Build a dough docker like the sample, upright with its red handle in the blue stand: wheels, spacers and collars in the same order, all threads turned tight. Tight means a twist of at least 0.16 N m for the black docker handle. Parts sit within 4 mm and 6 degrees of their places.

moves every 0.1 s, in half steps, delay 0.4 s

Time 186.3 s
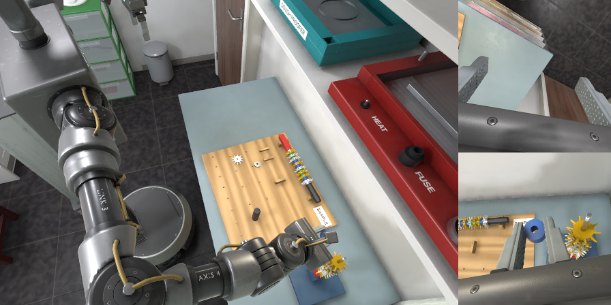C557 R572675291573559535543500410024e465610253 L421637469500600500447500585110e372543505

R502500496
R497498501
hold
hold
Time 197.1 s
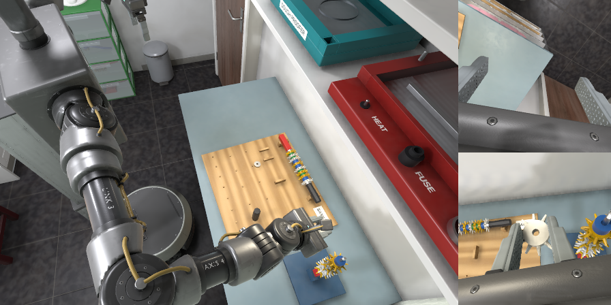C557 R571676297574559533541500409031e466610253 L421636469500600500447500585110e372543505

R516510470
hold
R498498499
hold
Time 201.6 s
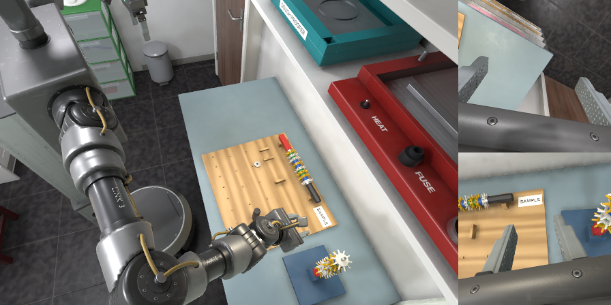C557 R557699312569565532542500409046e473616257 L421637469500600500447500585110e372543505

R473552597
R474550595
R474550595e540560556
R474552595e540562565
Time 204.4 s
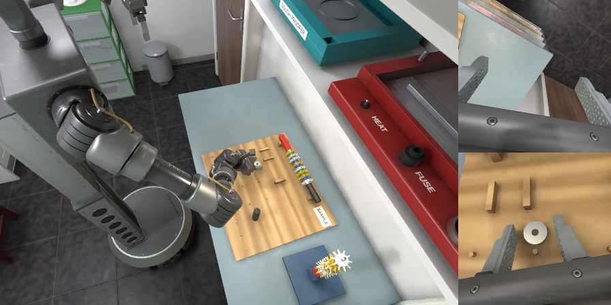C557 R537753396569564534544500410046e495673315 L421637469500600500447500585110e372543505

R500500500500500500460
hold
hold
hold
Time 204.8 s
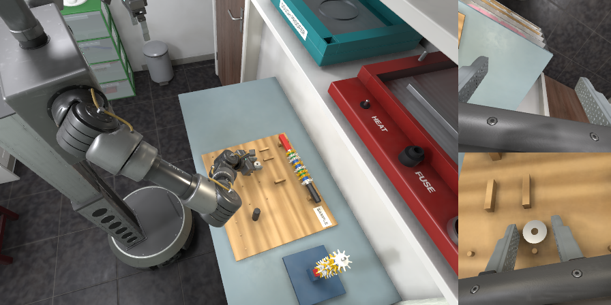C557 R537753396569564534544500410034e495673315 L421637469500600500447500585110e372543505

R500488500
R500466500
R507444483
R517430457
R526428430501500498500
R531430417
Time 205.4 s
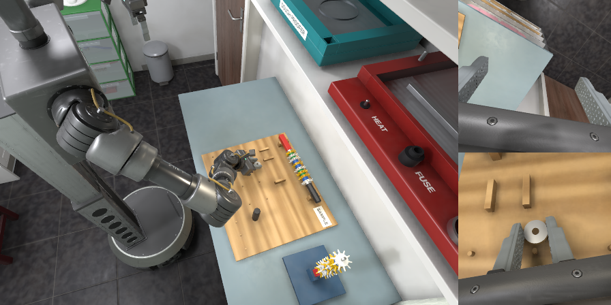C557 R537752396569564534544500410029e495672315 L421637469500600500447500585110e372543505

R532438411
R535438410501502498500
R535438410
R534438412501500498500
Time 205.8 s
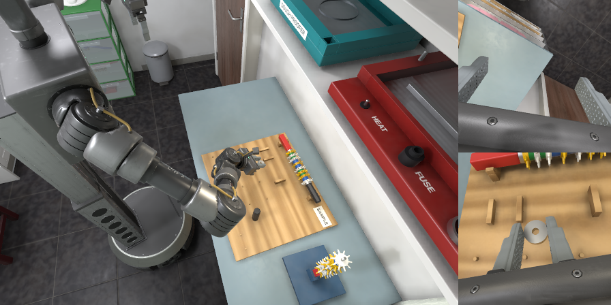C557 R540739389569564534544500410029e497663304 L421637470500600500447500585110e372543505

R534440412501500498500
R533440409
R535438410501502498500
R535438410
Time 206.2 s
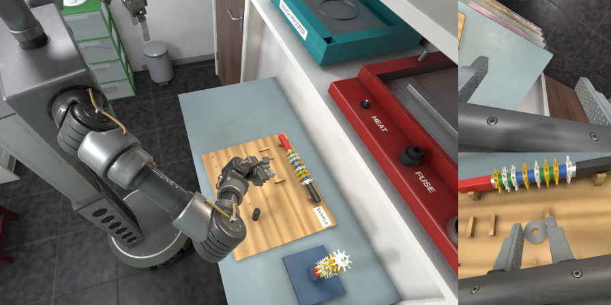C557 R547726370570563533543500410029e495650287 L422637469500600500447500585110e372543505

R534440412501500498500
R534438412501500498500
R534438412
R533438409501502498500
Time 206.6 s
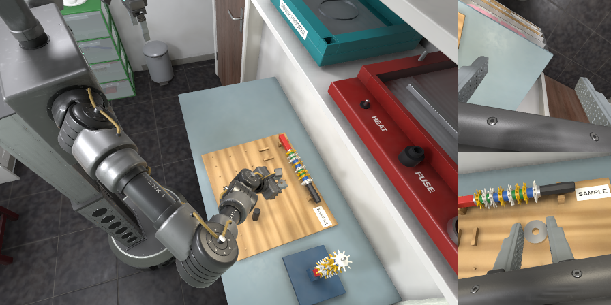C557 R555712349571562534543500410029e487633270 L421637469500600500447500585110e372543505

R533438409
R535438410
R534440412501500498500
R534438412
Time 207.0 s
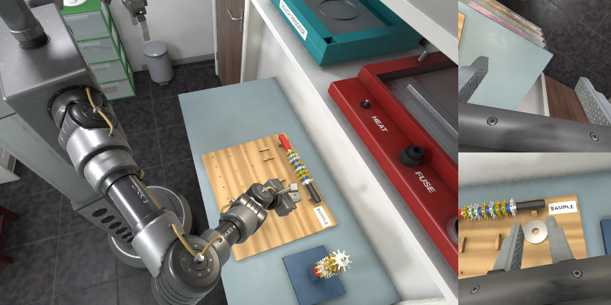C557 R561700333572561534543500410029e481624263 L421637469500600500447500585110e372543505

R534438412501502498500e469478481
R533438409501502498500e473488483
R533452409
R532474411
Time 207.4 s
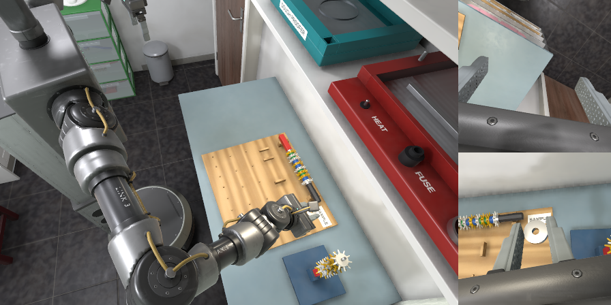C557 R569686311573560534542500409029e472614256 L421637469500600500447500585110e372543505

R529496420499500497500
R526508435
R517512457
R508506481
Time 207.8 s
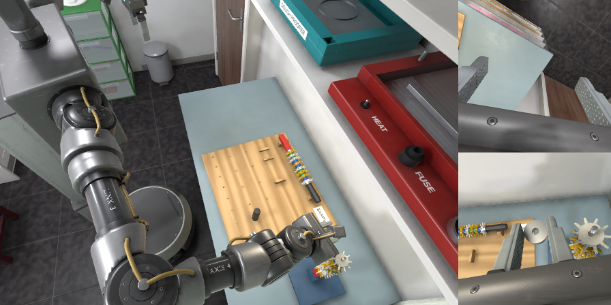C557 R576675293573559534541501409029e468612254 L421637469500600500447500585110e372543505

hold
hold
R497498501
hold
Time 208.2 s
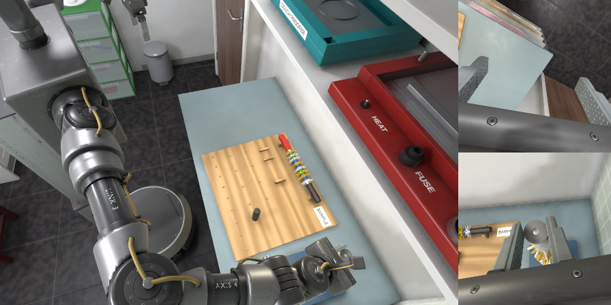C557 R580677281574558534542500409029e469613255 L422637469500600500447500585110e372543505

hold
R498502499
R498506499
R498510499
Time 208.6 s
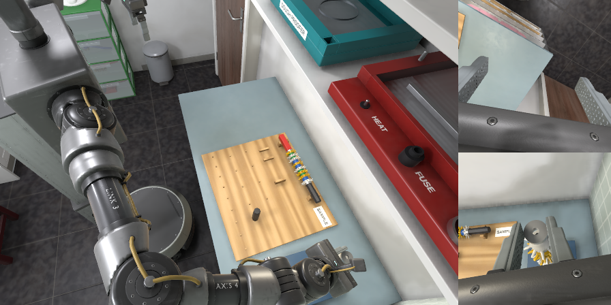C557 R580676281574558533541500409029e469613255 L421637469500600500447500585110e372543505

R497510501
R496510500
R496510500
R496512498
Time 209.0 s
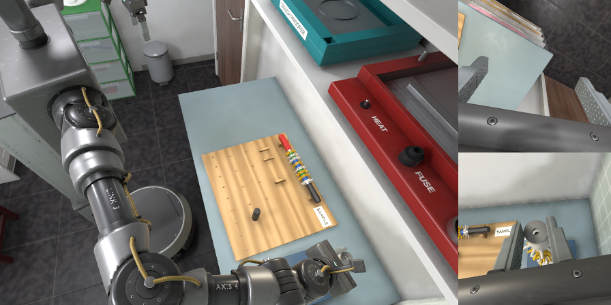C557 R580677280574558534541500409029e469613255 L421637469500600500447500585110e372543505

R498512499
R500510500
R499506502
hold
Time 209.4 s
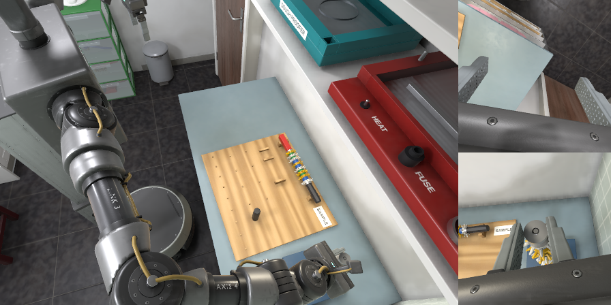C557 R579680280574558533541500409029e469613255 L421637469500600500447500585110e372543505

hold
hold
hold
hold
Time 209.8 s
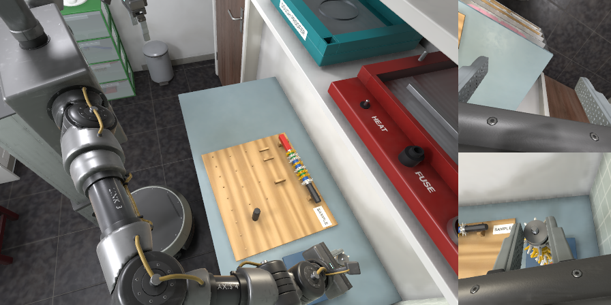C557 R579682280574558534541500409029e470614255 L421637469500600500447500585110e372543505

hold
R500498500
hold
hold
hold
R502502501497500510500
R506506501493500517517
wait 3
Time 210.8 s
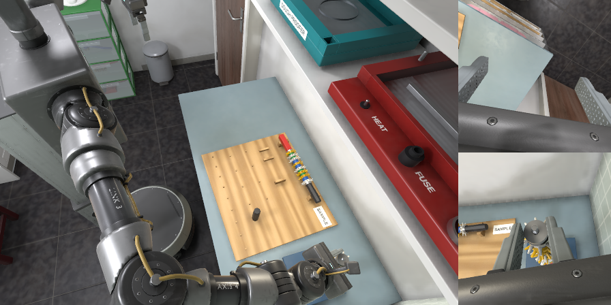C557 R579682280574559533541500409029e470614255 L421637469500600500447500585110e372543505

R496496500
R485486494
R471474491
R442472489
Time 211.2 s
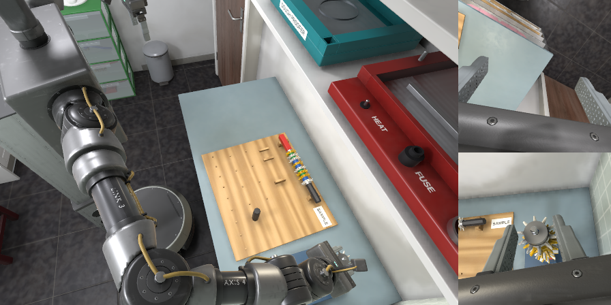C557 R580682280569565532541500409046e472615256 L422637470500600500447500585110e372543505

R418482497
R418500531
R435520570500498500504e474494488
R447546581501496503500
